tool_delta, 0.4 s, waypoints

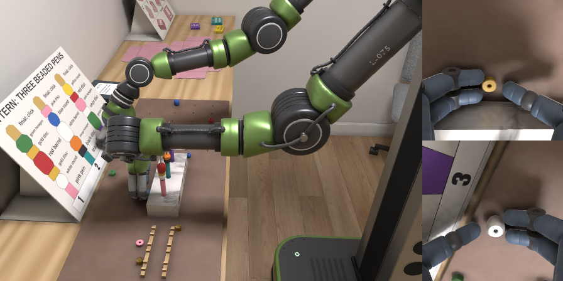R -254 648 899, -2 100 -1, 87 2 48, 24, tips 0 -21 130, 12 20 131, -12 20 130. L -170 652 729, 0 100 7, 6 -7 100, 19, tips 0 19 130, 12 -17 131, -12 -18 131. Base. Camera 666, 0 57 82, 100 0 0

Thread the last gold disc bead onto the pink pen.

R499500503500500500501t500499500i500500500m500500500 L500500503500500500499t500499500i500500500m500500500 B500500500
